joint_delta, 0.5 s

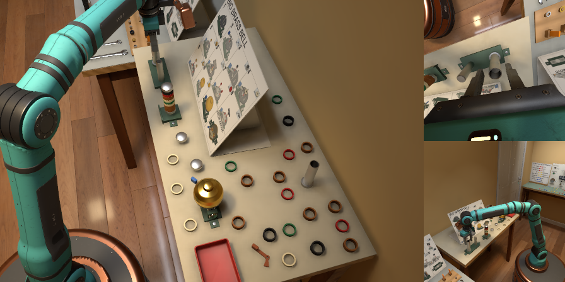R joints -34 15 80 0 84 58, 685 418 109, 0 0 -100, 41 91 0, 47. Camera 266 -535 959, 33 48 -81, 82 -57 0

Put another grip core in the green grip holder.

R555432513500556539500
